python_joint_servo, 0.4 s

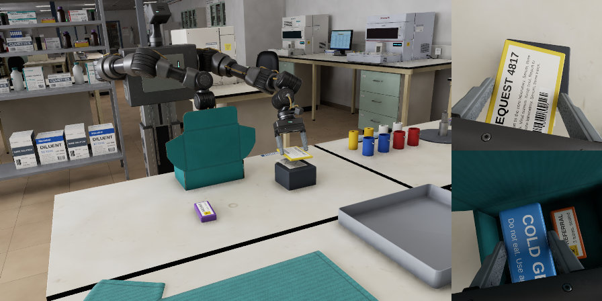R joints 98 -16 -116 76 -65 -12 4, 577 84 121, 44 1 -90, 1 -100 -1, 58. L joints 70 29 -52 50 -68 -33 -96, 757 341 121, 47 -5 -88, -12 -99 -1, 89. Torso joints 751. Base. Camera 1954 -398 587, -89 34 -31, 37 93 -6
right.servo_j([1.716, -0.277, -2.029, 1.335, -1.133, -0.206, 0.062])
right.gripper.move(0.058)
left.servo_j([1.228, 0.508, -0.907, 0.879, -1.184, -0.568, -1.684])
left.gripper.move(0.089)
torso.move(0.751)
base.move(0.000, 0.000, 0.000)

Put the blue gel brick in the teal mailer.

right.servo_j([1.556, -0.290, -2.059, 1.191, -1.080, -0.293, -0.055])
right.gripper.move(0.054)
left.servo_j([1.208, 0.538, -0.897, 0.953, -1.212, -0.562, -1.669])
left.gripper.move(0.085)
